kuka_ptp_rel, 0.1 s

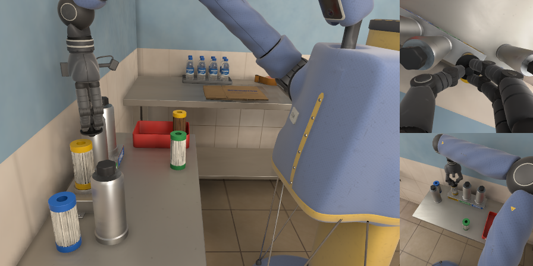R joints 133 9 -119 90 -70 42 57, 764 59 230, -1 -1 -100, -36 93 0, 4, tips 0 -13 177, 15 14 178, -15 12 178. Torso joints 463. Base. Camera 583 807 511, -13 -91 -39, -99 12 5

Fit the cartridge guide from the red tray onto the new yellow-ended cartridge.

PTP_REL {A1 -0.35, A2 -0.31, A3 -0.14, A4 -0.53, A5 0.11, A6 -0.11, A7 -0.15}
GRIP(0.0)
